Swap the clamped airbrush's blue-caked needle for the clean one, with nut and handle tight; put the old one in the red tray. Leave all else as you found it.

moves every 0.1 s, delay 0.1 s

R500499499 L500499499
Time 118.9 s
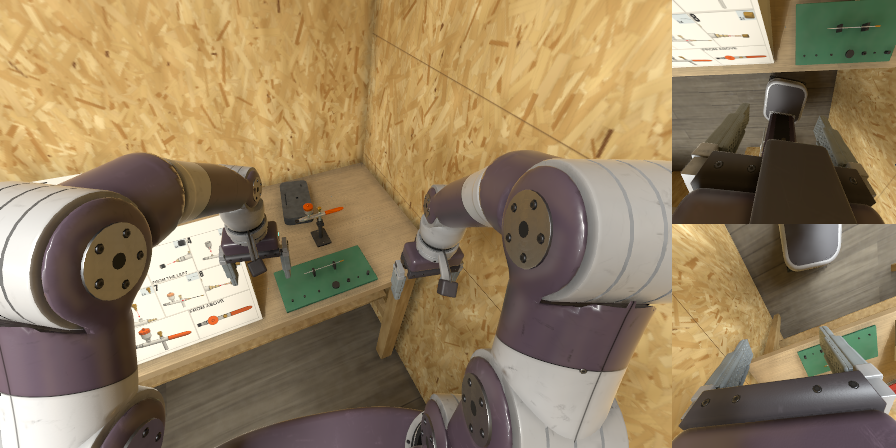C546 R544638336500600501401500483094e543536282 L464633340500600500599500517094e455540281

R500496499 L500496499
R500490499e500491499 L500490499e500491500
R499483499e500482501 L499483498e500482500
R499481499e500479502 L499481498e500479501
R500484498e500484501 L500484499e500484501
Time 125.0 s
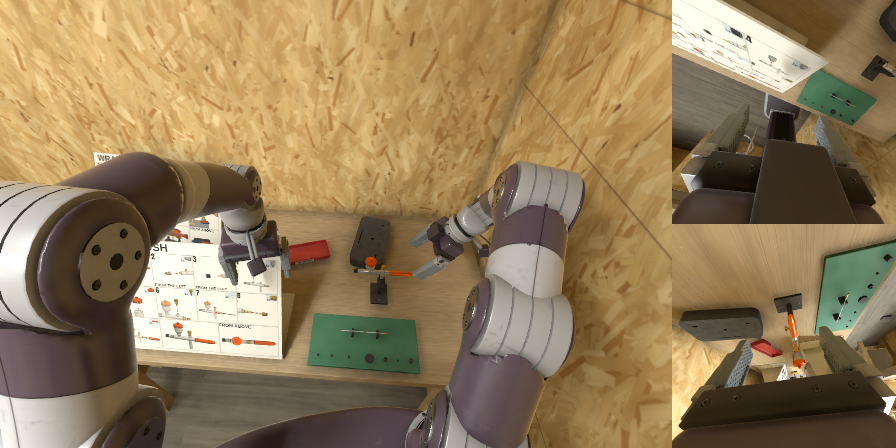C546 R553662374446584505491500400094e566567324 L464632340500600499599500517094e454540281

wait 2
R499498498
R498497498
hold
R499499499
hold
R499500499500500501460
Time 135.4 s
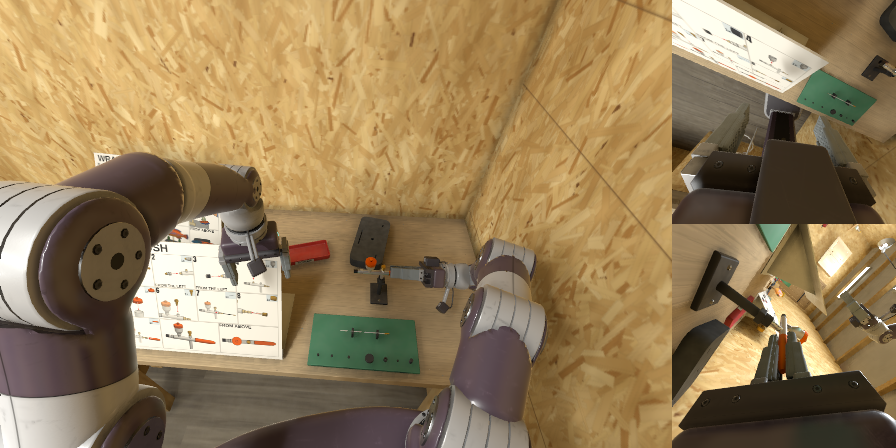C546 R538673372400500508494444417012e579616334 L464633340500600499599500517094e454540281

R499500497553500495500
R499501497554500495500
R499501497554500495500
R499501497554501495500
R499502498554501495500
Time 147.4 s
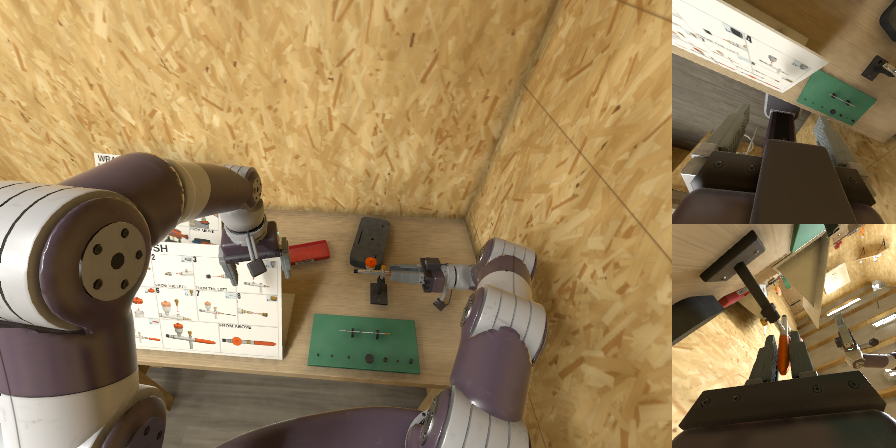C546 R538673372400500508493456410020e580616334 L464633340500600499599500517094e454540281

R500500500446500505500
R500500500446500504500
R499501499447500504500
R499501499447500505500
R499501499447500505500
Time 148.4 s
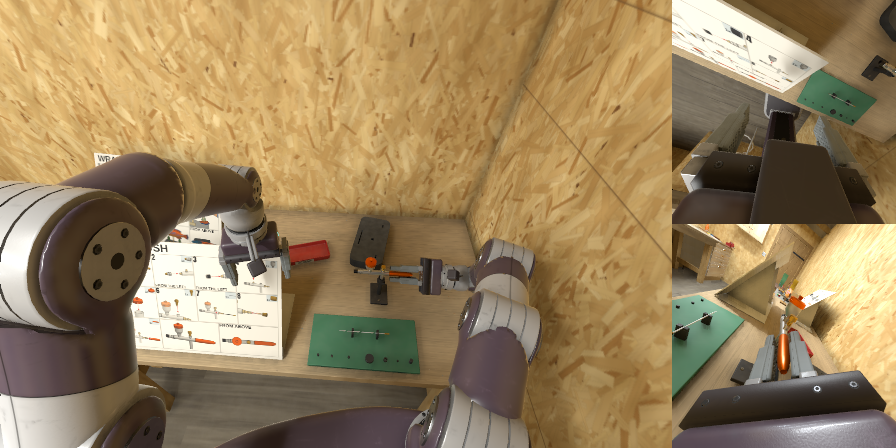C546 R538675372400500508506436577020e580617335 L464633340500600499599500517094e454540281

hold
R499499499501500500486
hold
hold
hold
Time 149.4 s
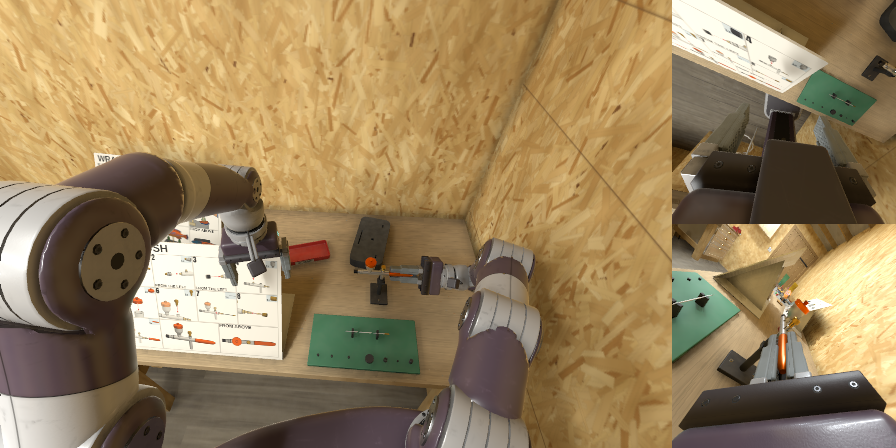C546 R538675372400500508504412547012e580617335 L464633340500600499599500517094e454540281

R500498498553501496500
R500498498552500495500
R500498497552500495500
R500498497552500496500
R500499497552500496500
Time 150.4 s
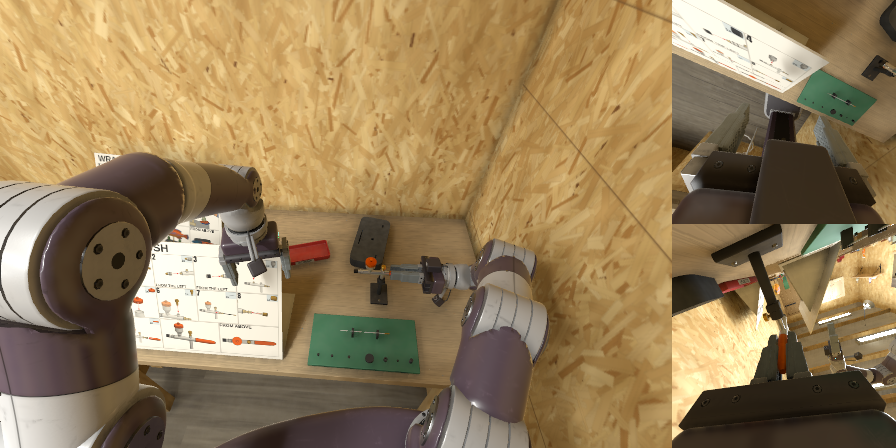C546 R538673372400500508492495400012e579616333 L464633340500600499599500517094e455540281

R500501497553500495500
R501502497552500495500e501500500
R501502498552501495500
R501502498552501496500
R501502499552500495500
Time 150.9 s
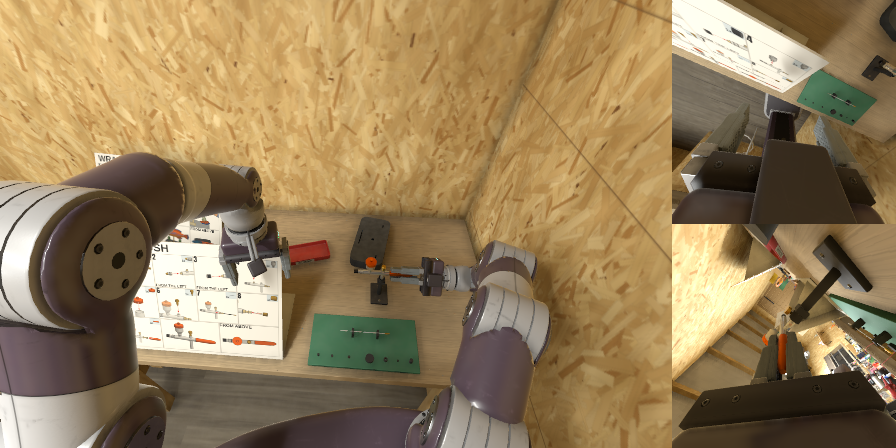C546 R538673371400500508495582443012e580617333 L464633340500600499599500517094e455540281

R501502499553501495500
R501502500552501496500
R501502500552500495500
R501501500552501495500
R500501501552501496500
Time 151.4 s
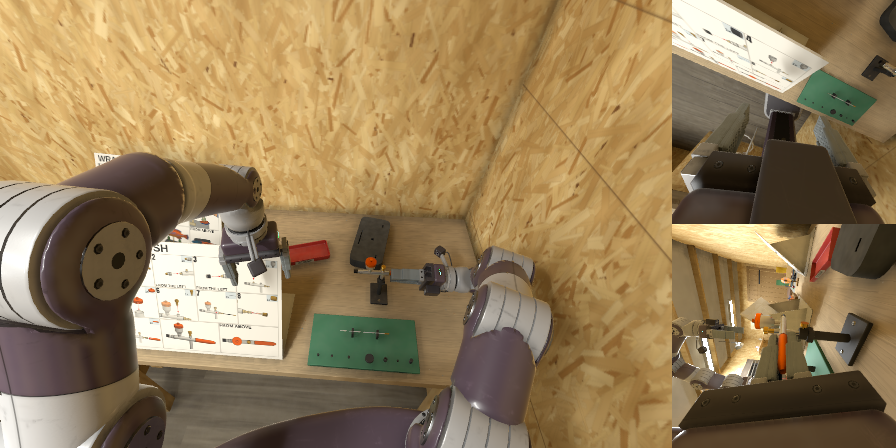C546 R538675371400500508503592539012e579619331 L464633340500600499599500517094e454540281

R500501501552500496500
R500500501552500495500
R500500501552500495500
R500500501548500496500
R499499500530500498500
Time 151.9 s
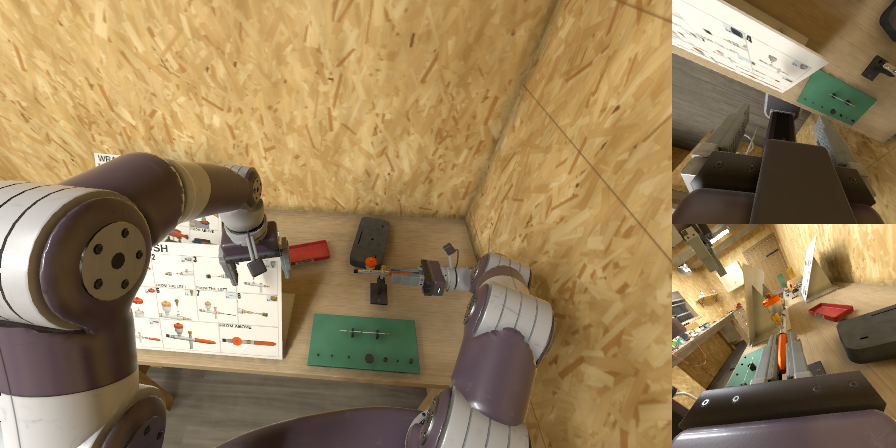C546 R539675371400500508508517598012e578621329 L464633340500600499599500517094e454540281

hold
hold
R499499499500500500500
R499499499501500500514
R499499499500500500512
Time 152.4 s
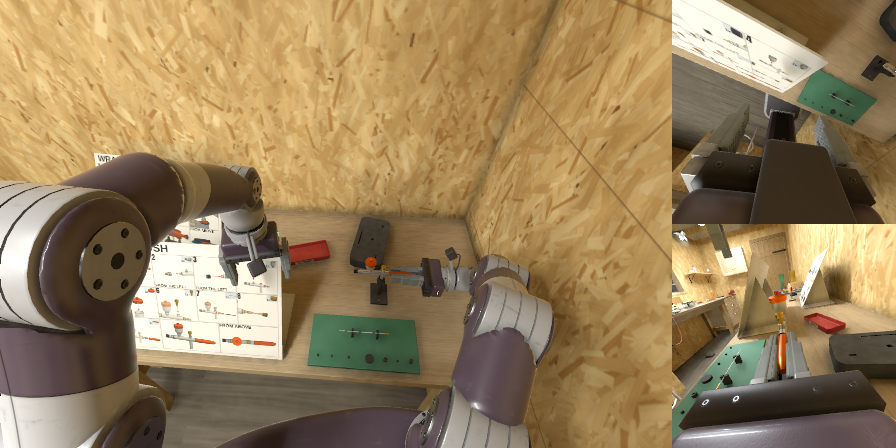C546 R539676372400500508508500600015e577622328 L464633340500600499599500517094e454540281

hold
hold
R500499498500500499500
R499499498500500492500
R499499499499500485500
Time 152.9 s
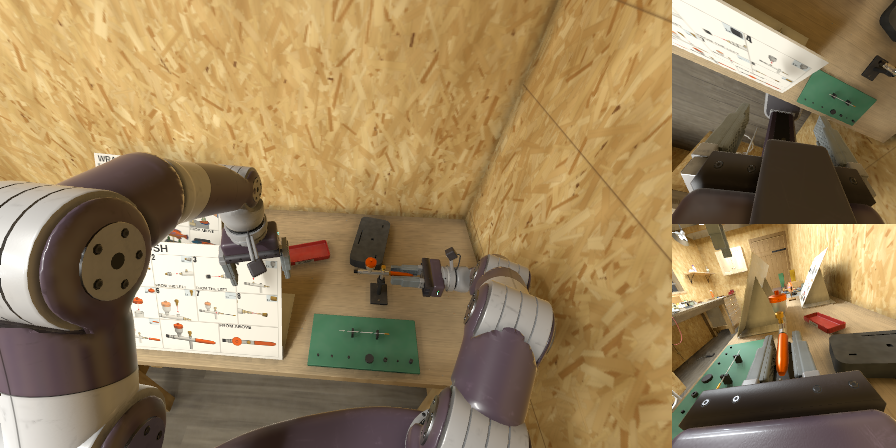C546 R539676371400502508508500600024e577622328 L464633340500600499599500517094e454540281

R500500499499500482500
R500500498499500482500
R500499498498500482500
R501499499498499482500
R502500499499499481500
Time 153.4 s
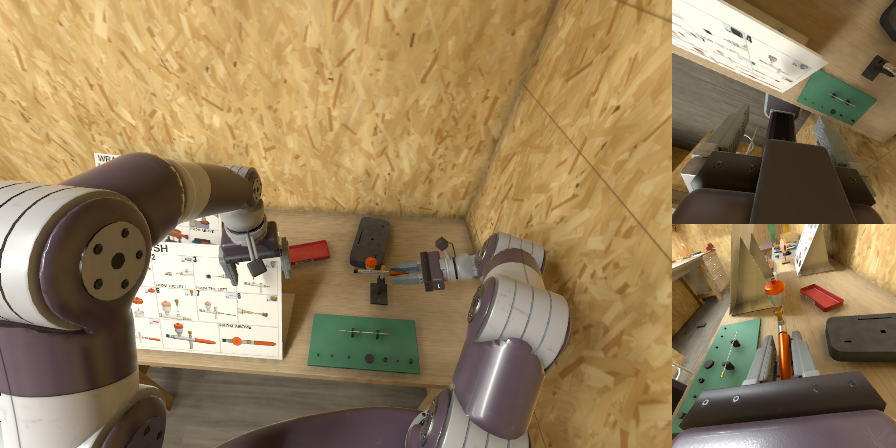C546 R539676372406534508509500600024e575605327 L464633340500600499599500517094e454540281

R502500499499500481500
R501499499498500481500
R502498499498499482500
R502498499499499482500
R502499498499500482500
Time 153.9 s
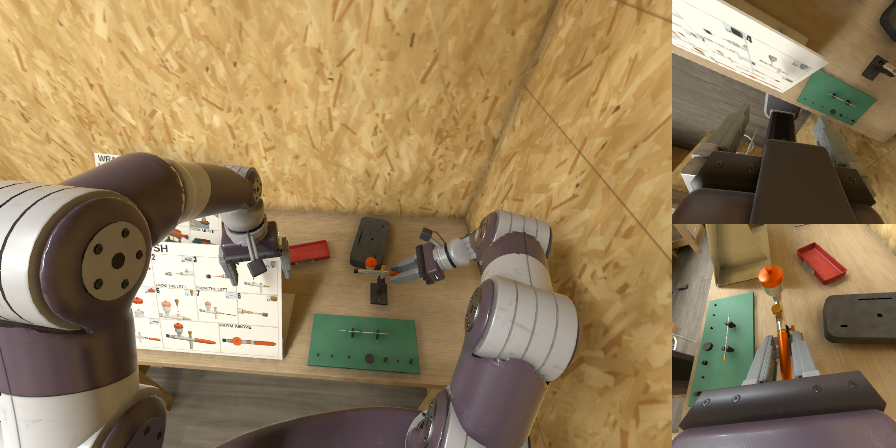C546 R540676372424564507508500600024e569589325 L464633340500600499599500517094e454540281

R502499498498500481500
R503498499498499481500
R503498499498499482500
R503498499498500482500
R504497499499500481500
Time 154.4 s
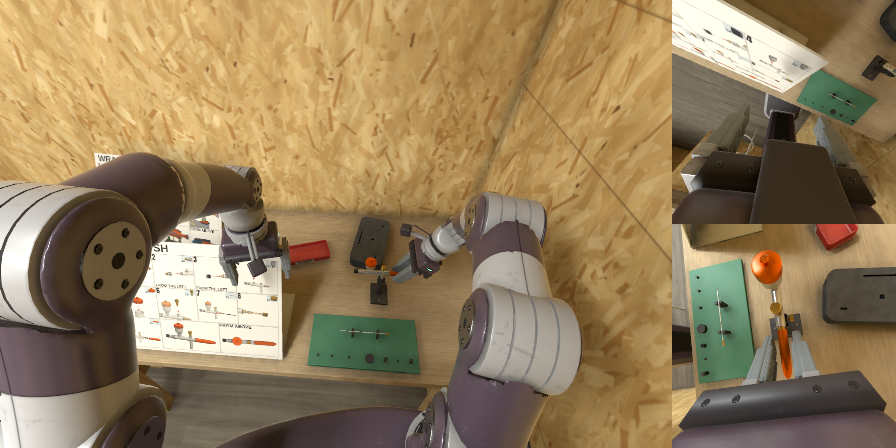C546 R542676371450587504508500600024e560578322 L464633340500600499599500517094e455540281

R503496498499500483500
R501497499499500490500
R500499499
hold
hold
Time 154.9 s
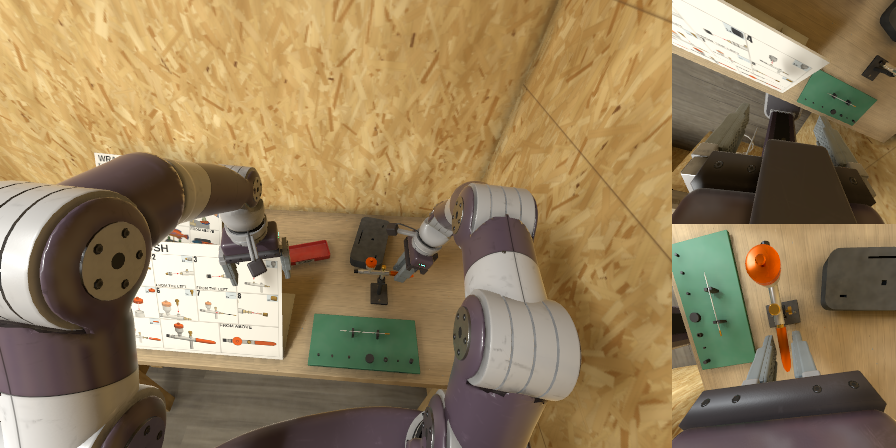C546 R544676371468595503509500600024e554572321 L464633340500600499599500517094e455540281

R500499499500500500496
hold
hold
R499499498500500500486
hold
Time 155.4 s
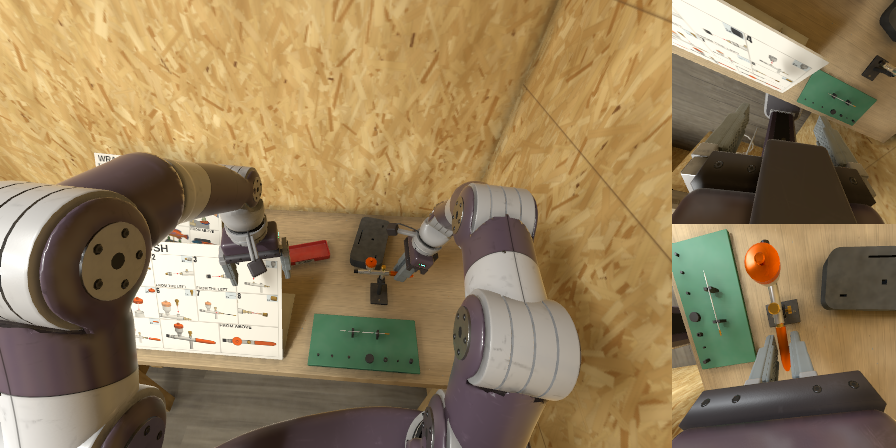C546 R544676371468595503509500600012e554573321 L464633340500600499599500517094e455540281

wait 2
R501499499
R507499498
R516499498
R527499497
R534500493
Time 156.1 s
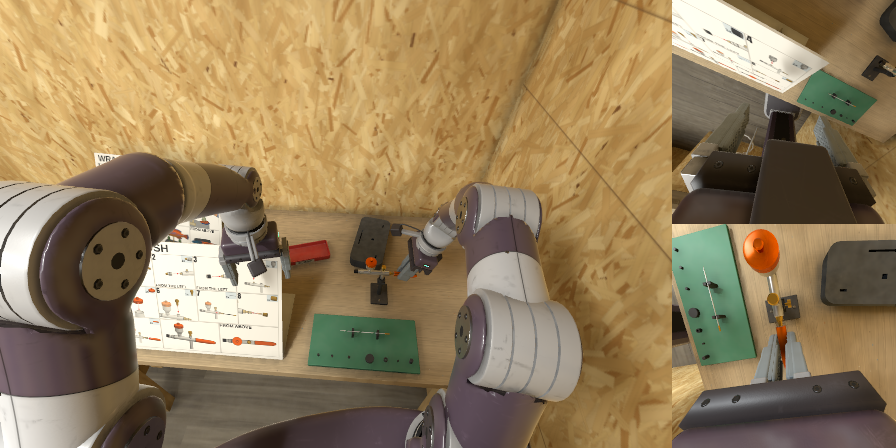C546 R547676371468595503509500600011e556573321 L464633340500600499599500517094e455540281

R522505479
R505511465
R491514458
R481516456500499499500
R475519460
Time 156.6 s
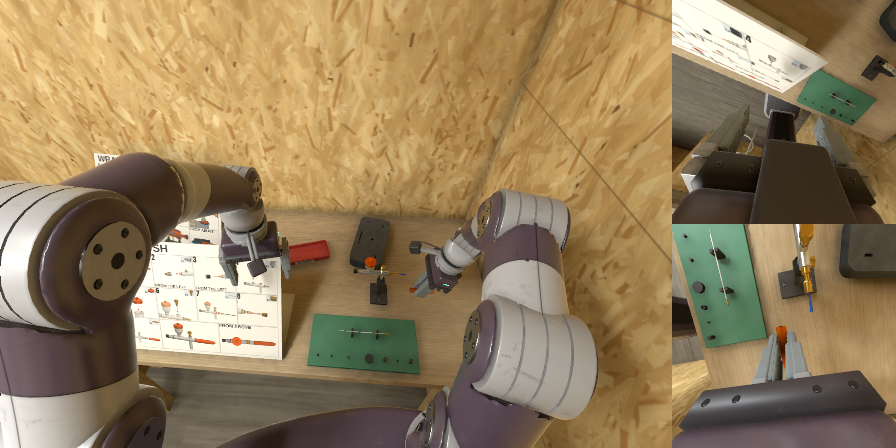C546 R555680358468595503509500600011e560571315 L464633340500600499599500517094e454540281

R472521467
R476522477
R483521486
R490519493
R496515497
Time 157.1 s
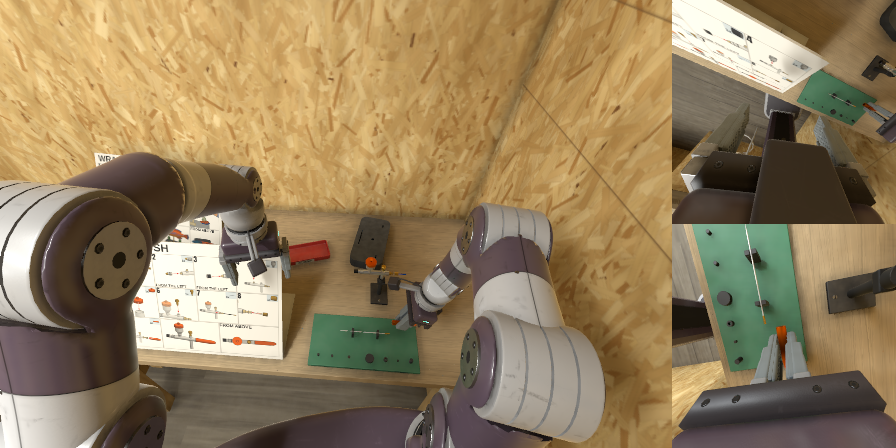C546 R543692343469595502508500600011e555575313 L464633340500600499599500517094e455540281

R499511499
R500508498
hold
R500500499
hold
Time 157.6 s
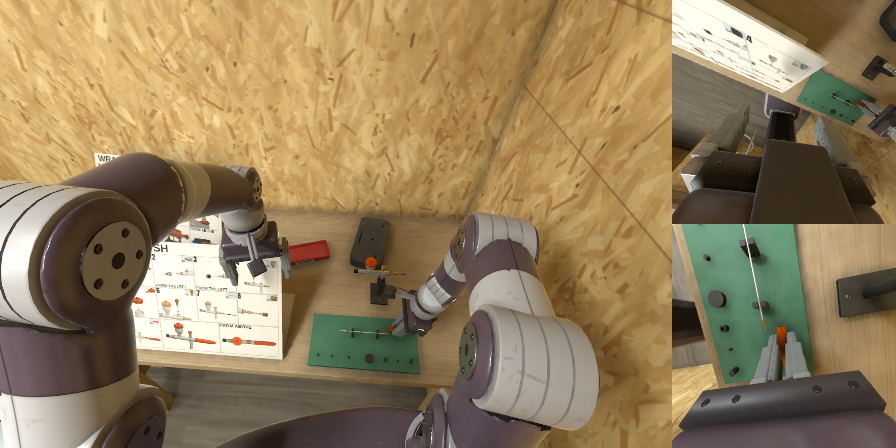C546 R542698343468595503508500600011e555580315 L464633340500600499599500517094e455540281

hold
R500500499500500500514
R500500499500500500510
hold
hold
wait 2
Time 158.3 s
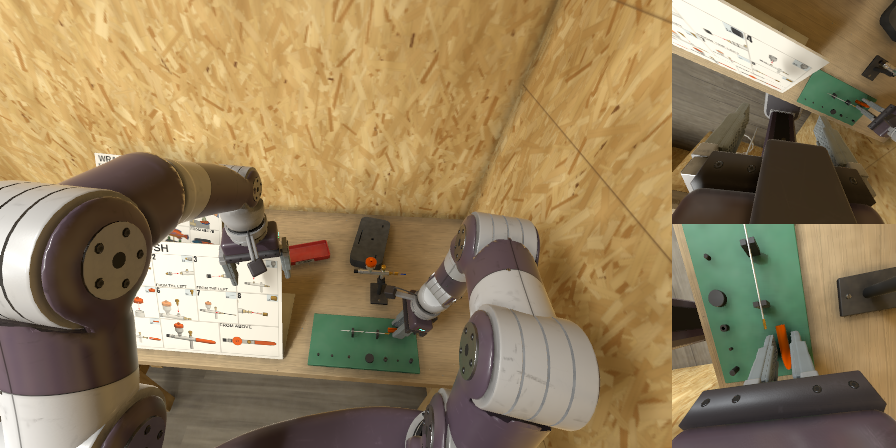C546 R542698343469595503508500600021e555580315 L464633340500600500599500517094e455540282

R500489501
R502469503
R503459508500500504500
R503463516501500510500
R503469524501500514500
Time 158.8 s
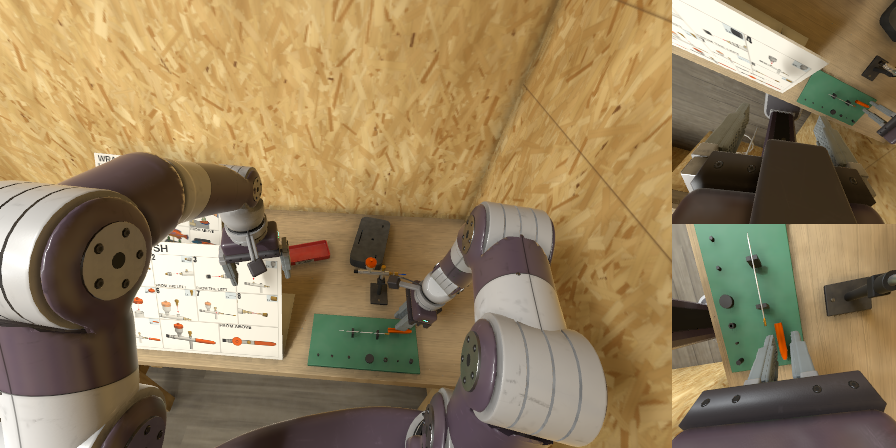C546 R543687344466594503508499600021e555572312 L464633340500600499599500517094e455540281

R504471531501500517500
R505471534501500518500
R505470534501500518500
R503473530502500518500
R501481523502500518500
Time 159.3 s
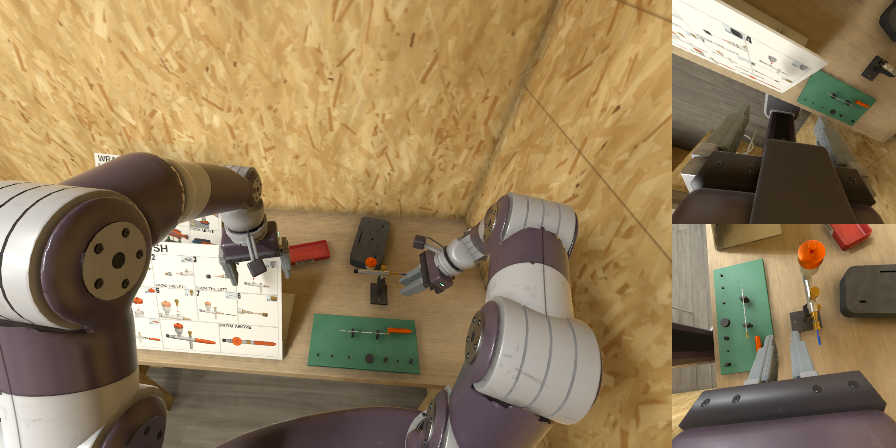C546 R545671361440580505508500600021e563573316 L464633340500600499599500517094e454540281

R498489516502500518500
R495496510502501518500
R493501506502501518500
R493503504502501518500
R493504502502500518500
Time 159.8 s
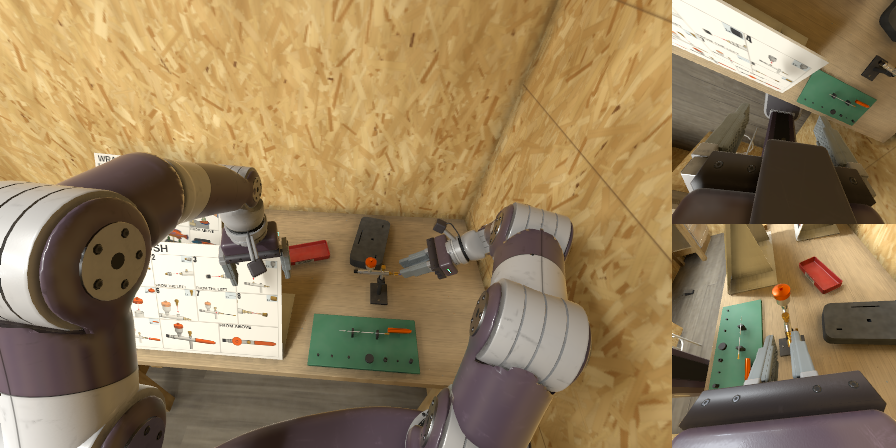C546 R544666370418556507508500600021e571585322 L464633340500600500599500517094e454540281

R494504502502500518500
R495505502502501518500
R495508501501501517500
R496510500502501517500
R497511499502501517500
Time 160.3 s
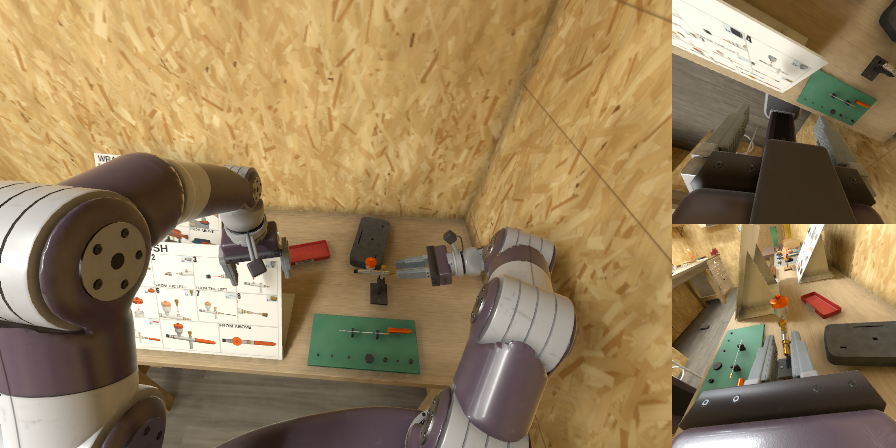C546 R541670371404526508508500600021e577603327 L464633340500600500599500517094e454540281

R498511499501500515500
R499509499501500513500
R499505498489501510495
R498501497466502506500
R498499497451501504500
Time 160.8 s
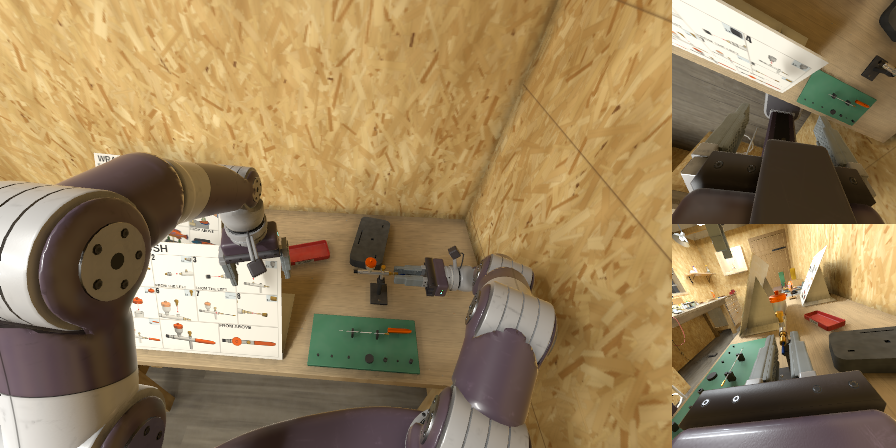C546 R541675371400500508508507599016e578622328 L464633340500600499599500517094e454540281

R499498497446500504500
R499498497446500505500
R499497498447500504500
R499497498446500504500
R499497498446500504500
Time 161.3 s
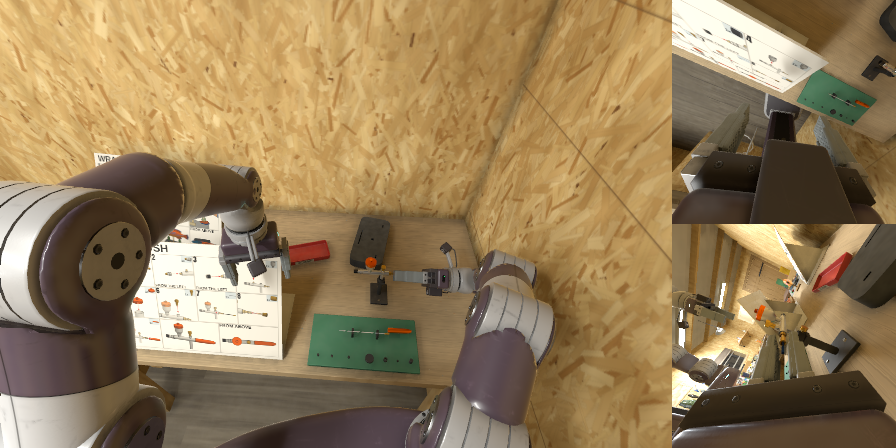C546 R541675370400500508504588548016e580620330 L464633340500600499599500517094e454540281

R500497499446500504500
R499497499446500504500
R499498499446500504500
R499497500446500504500
R499497500446500504500
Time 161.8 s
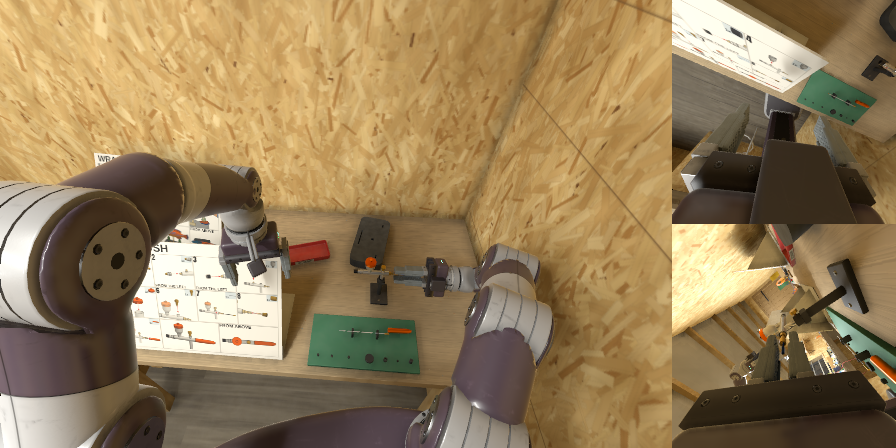C546 R541674370400500508496585448016e581617331 L464633340500600499599500517094e454540281

R499498500446500504500
R500499501447500505500
R500498501447500505500
R499498500459500503500
R499499499480500501500
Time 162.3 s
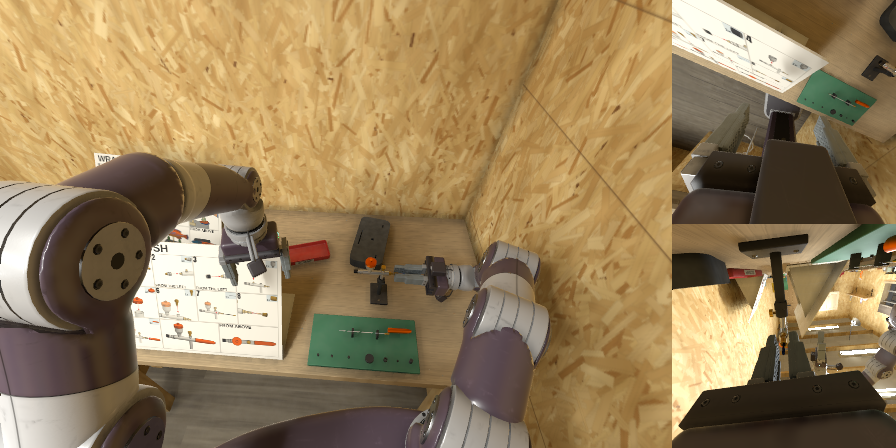C546 R541673371400500508492499400016e581617333 L464633340500600499599500517094e454540281

hold
hold
R499499499500500500483
hold
hold
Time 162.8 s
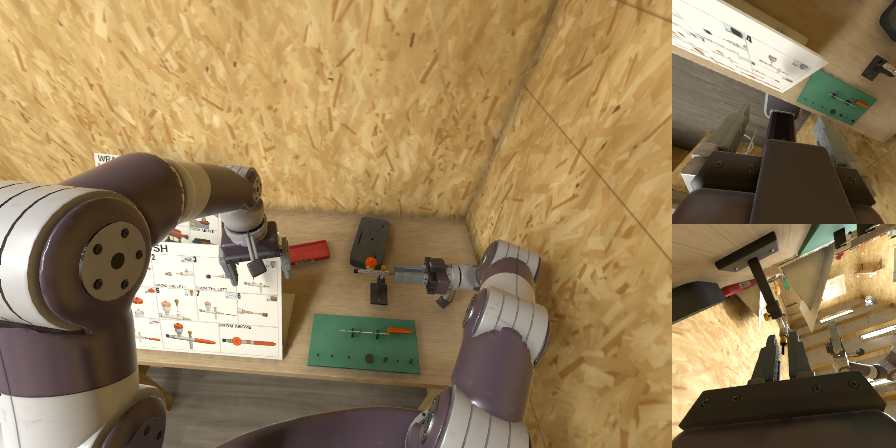C546 R541673371400500508492480402008e581617333 L464633340500600499599500517094e454540281

hold
R499499499504500500500
R499499498524500498500
R499499497544500496500
R499499497553500495500
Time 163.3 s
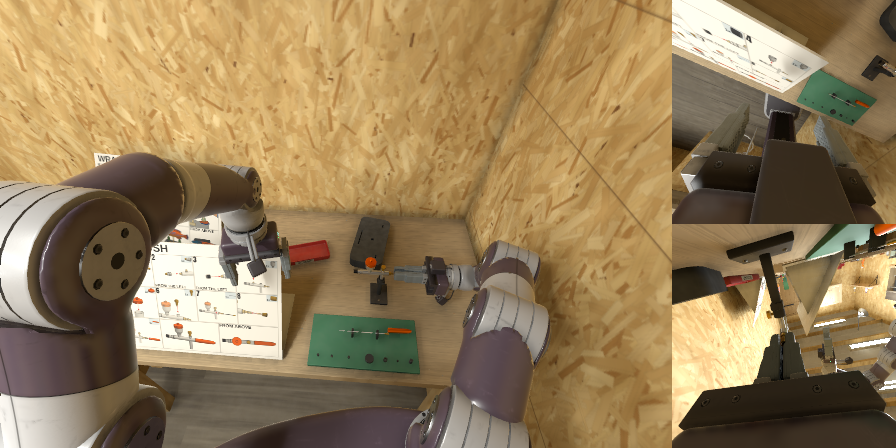C546 R541673371400500508492506400007e581617333 L464633340500600499599500517094e454540281

R499500497554500496500
R499500497553500496500
R499500497554500495500
R499501497554500495500
R499501498554500495500
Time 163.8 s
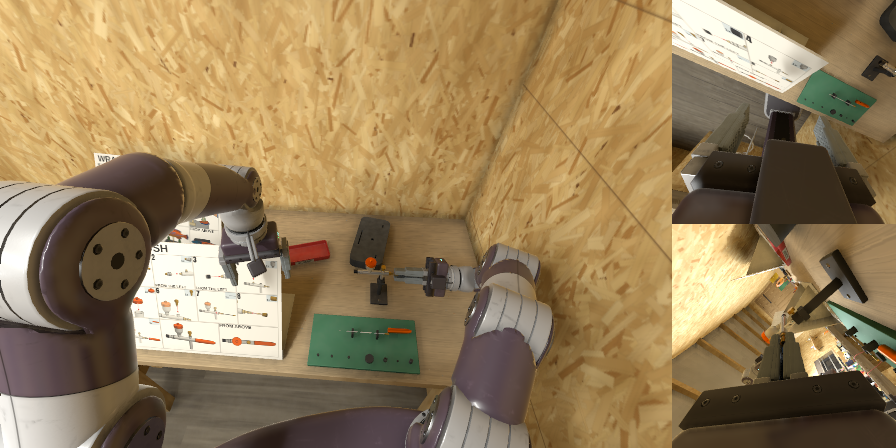C546 R541674370400500508496589454007e580617331 L464633340500600499599500517094e454540281

R499501498554500495500
R499502498554500495500
R499502499554500495500
R499502499554500495500
R499502500553500495500
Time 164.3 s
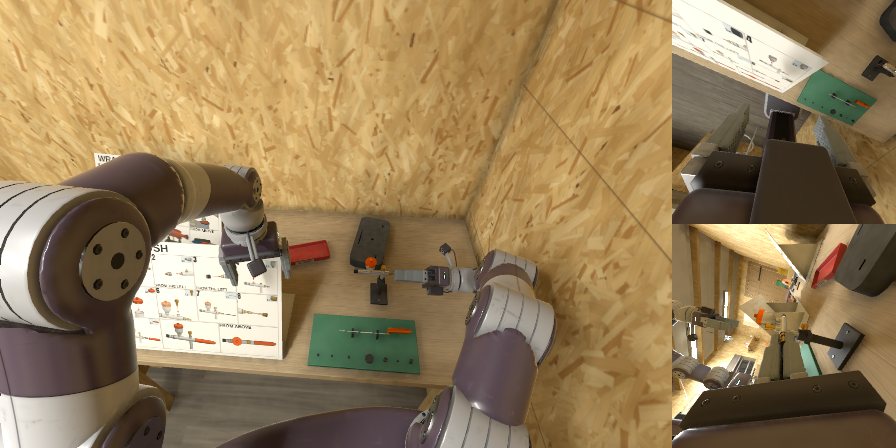C546 R541675371400500509505584554007e580620330 L464633340500600499599500517094e454540281

R499501500553500495500
R499501500554500495500
R499501501551500495500
R499501500531500497500
hold
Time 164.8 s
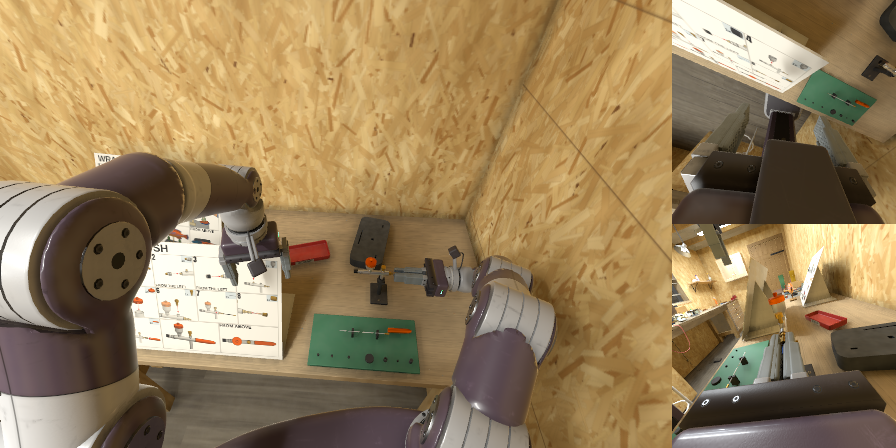C546 R541675371400500508508503600007e578623328 L464633340500600499599500517094e454540281

hold
hold
R499501499500500499514
R499501499500500499511
R499500499
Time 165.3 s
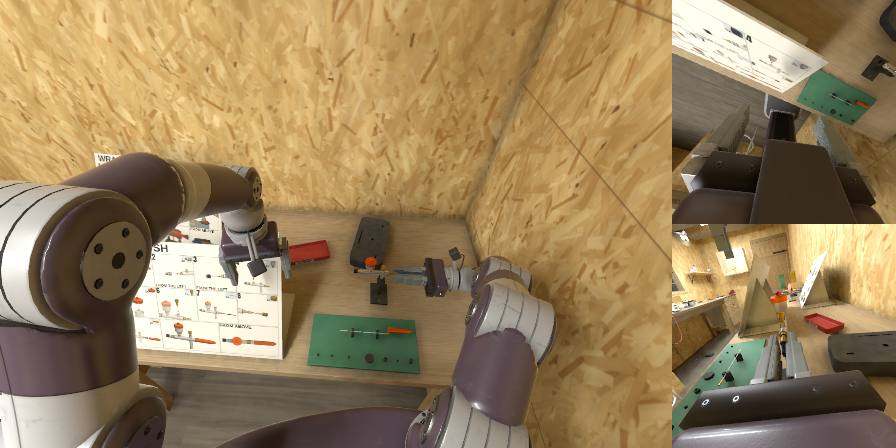C546 R541675371400500508508499600021e578623328 L464633340500600499599500517094e454540281

hold
R499499499499500496500
R500499499499500489500
R501499499499500484500e500466501 Le500501501
R501500498498500482503
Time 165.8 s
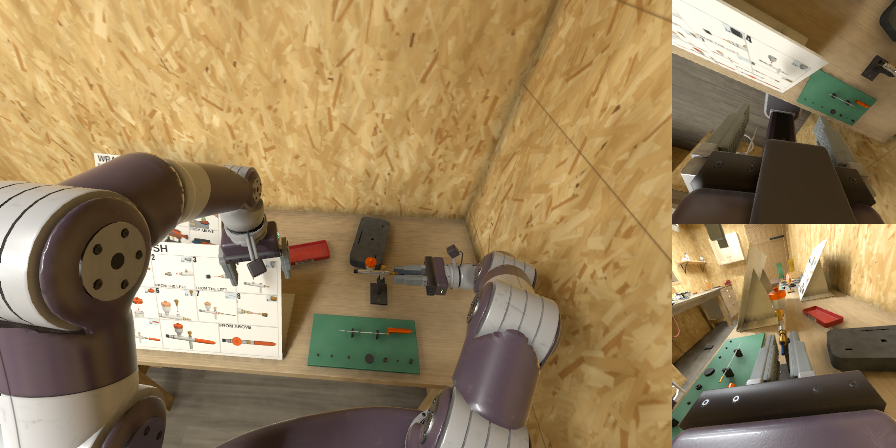C546 R541676371401511508508500600018e578619327 L464633340500600499599500517094e454540281

R502500498498500481500
R502499499499500481495
R502499499499499481500
R502499498498499481500
R503499498498500482500
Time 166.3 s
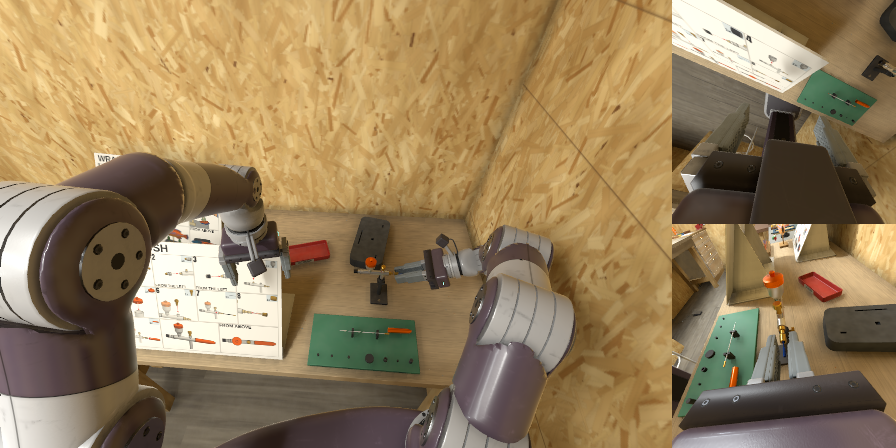C546 R542676371411544508509500600016e575600327 L464633340500600499599500517094e454540281

R503499498499500482500
R503499499499499482500
R503499499498499482500
R503499499498499482500
R504498499498500481500
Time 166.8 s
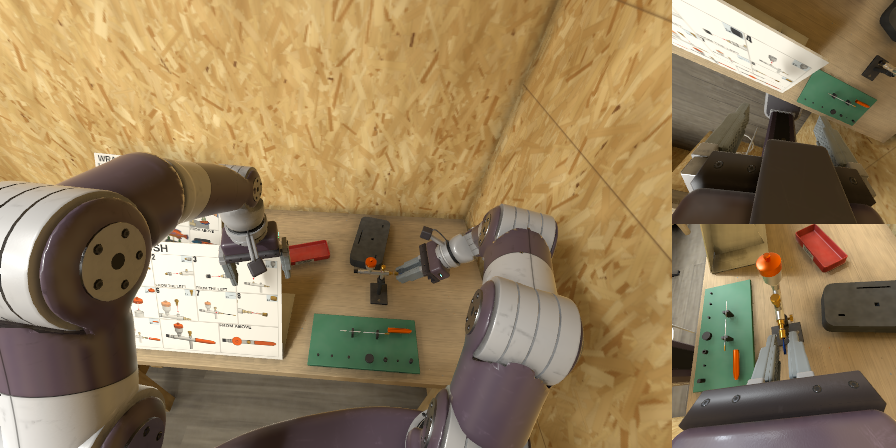C546 R544676371431572506508500600016e568586324 L464633340500600499599500517094e454540281

R504498498499500481500
R504497498499499482500
R504497499499500483500
R504497500499500485500
R502497499499500488500
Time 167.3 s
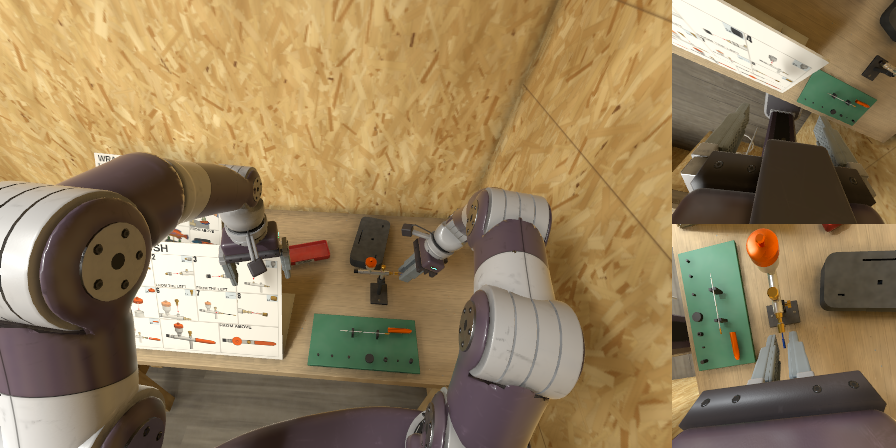C546 R547676371458591504508499600016e559575321 L464633340500600499599500517094e455540281

R501498499499500492500
R501499498499500496500
hold
R500499499500500499500
hold
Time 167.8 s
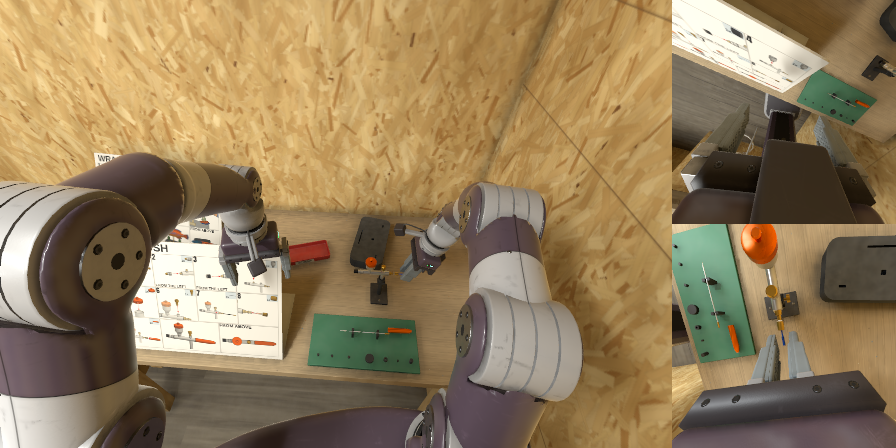C546 R548675371468595503509500600016e556572321 L464633340500600499599500517094e454540281

hold
R500498499500499500491
R500498499500499500484
hold
R501499499
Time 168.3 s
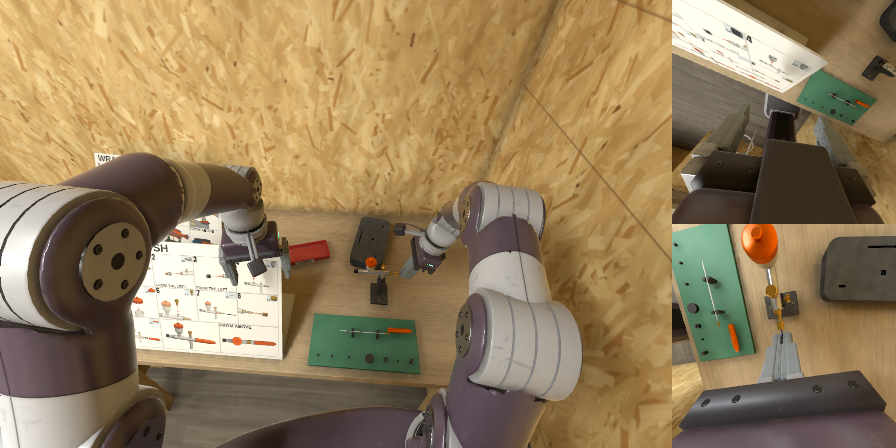C546 R548675371468595502508500600002e556572321 L464633340500600499599500517094e455540281

R506499498
R514499498
R524499497
R534499496
R543499495
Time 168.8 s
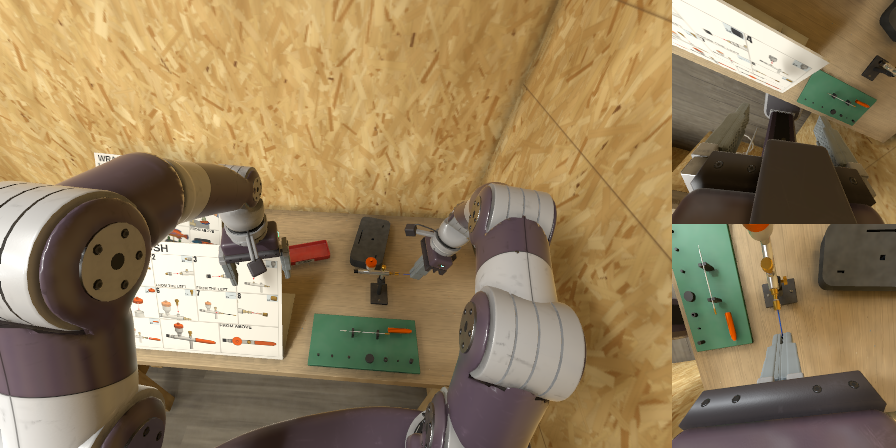C546 R556675370468595503508500600002e559573321 L464633340500600499599500517094e455540281

R548498494
R543491491
R531482487
R506470484
R482461484
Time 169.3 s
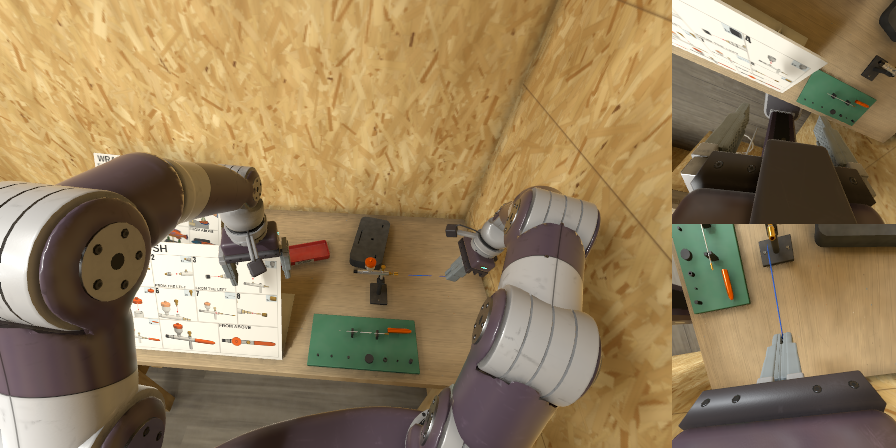C546 R577670366468595503508499600002e570573317 L464633340500600499599500517094e454540281

R465462488
R457468495
R454473502
R452478507
R451485514502498502500
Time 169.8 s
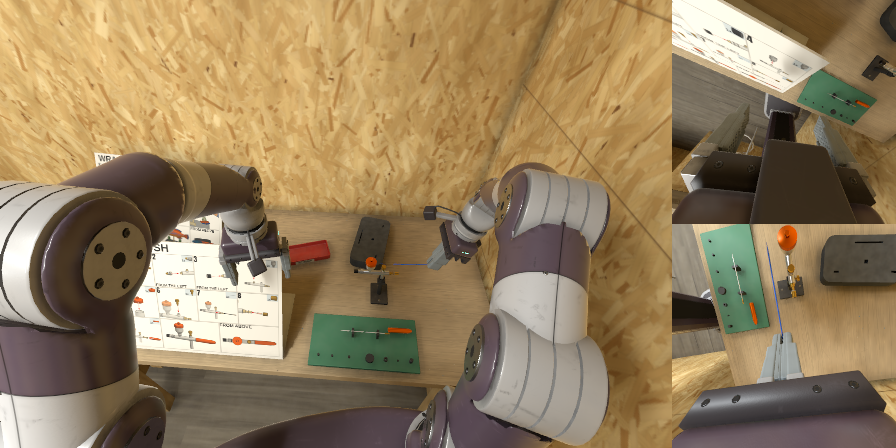C546 R558652364469595503508500600002e559559309 L464633340500600499599500517094e455540281

R451492521505496503500
R453499527506495503500
R455505530506495503500
R456507532507495504500
R456507532507495504500
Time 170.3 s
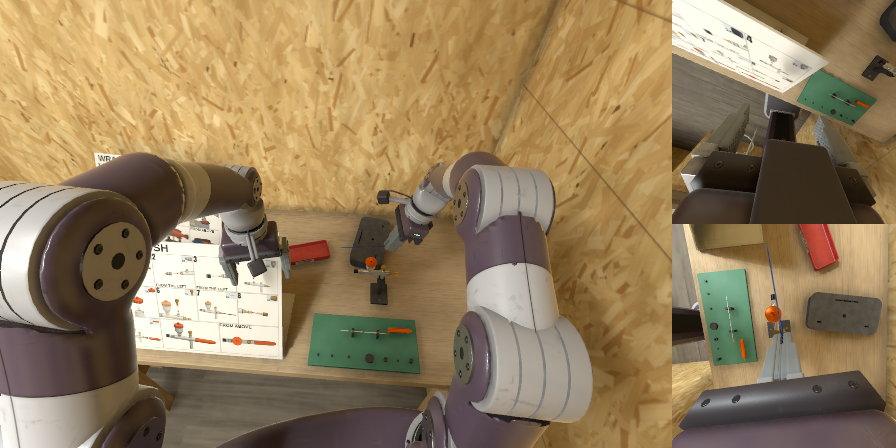C546 R533651377465593507500492600002e549560314 L464633340500600500599500517094e455540281

R456507531506495503500
R456508532507496503500
R456508532507496503500
R456507531507495503500
R456507532507495503500
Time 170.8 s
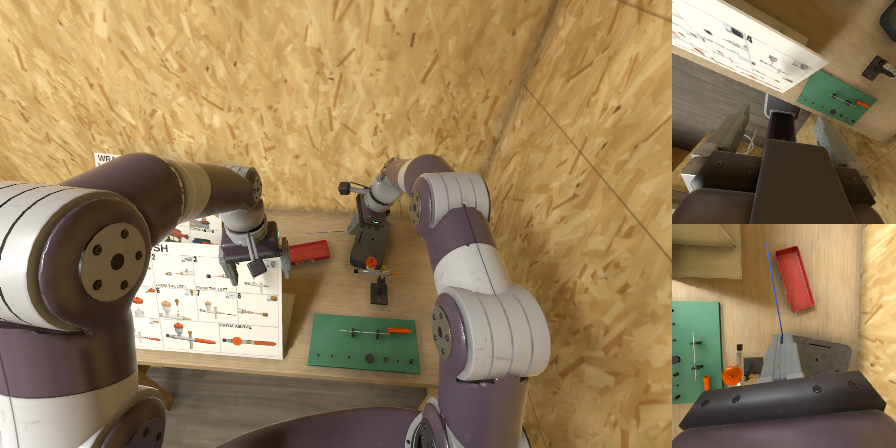C546 R510656395460591513491482598002e539570325 L464633340500600500599500517094e455540281

R456507531506495503500
R460507528506496503500
R467506523506497503500
R477503515504498502500
R485501509503499501500
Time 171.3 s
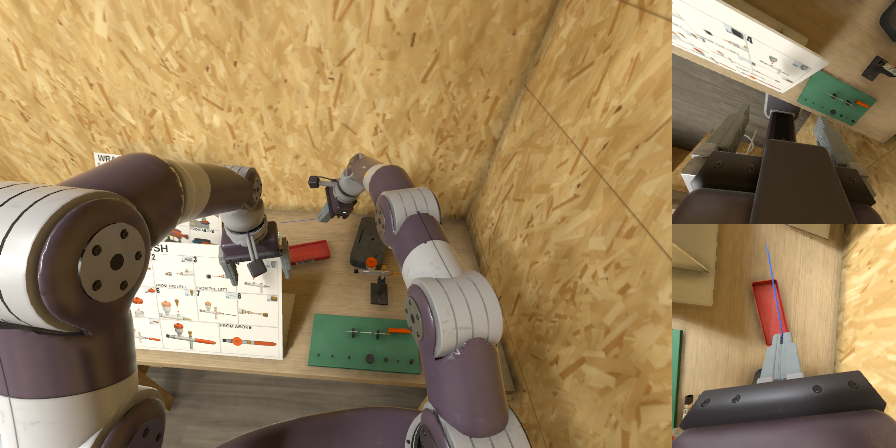C546 R490660410455588518484472595002e530586335 L465633340500600500599500517094e455540280

R491500504502499501500
R496499501
hold
R499499499
hold
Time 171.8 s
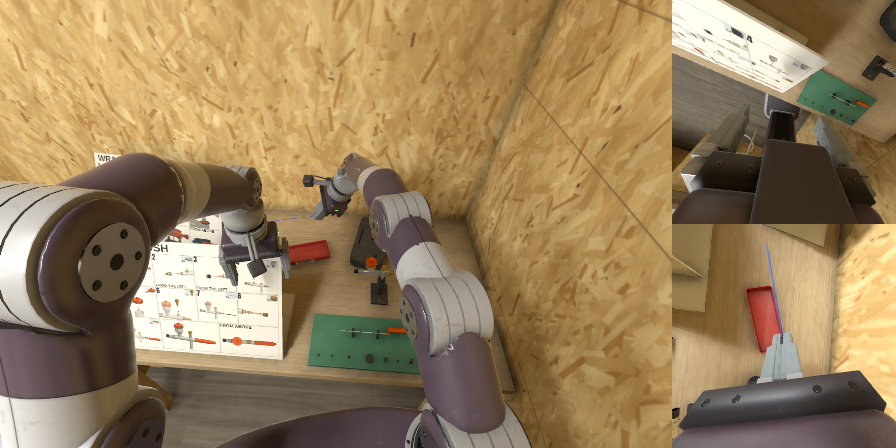C546 R487660412454587519483470594002e528589337 L465633340500600499599500517094e455540281

hold
hold
hold
R501499498
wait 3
R501519498500501498500
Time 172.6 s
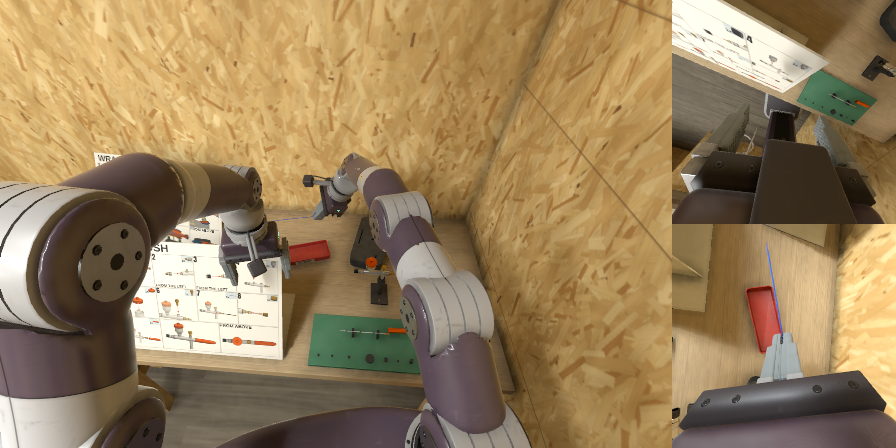C546 R487660412454587519483470594002e528589337 L465633340500600499599500517094e455540281

R501539496501502496500
R501546496501502496500
R501545496501502495500
R501543496502502495500
R501539496502502495500
